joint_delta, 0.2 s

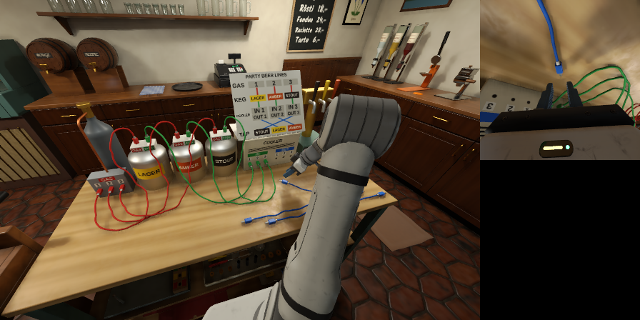R joints 38 24 106 39 51 -106, 540 -238 869, 38 33 -86, -67 74 -1, 27. Torso joints 350. Base. Camera 8 129 1396, 78 -20 -60, -24 -97 0

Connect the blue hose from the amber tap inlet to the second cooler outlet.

R500507499502499489500 B500500500
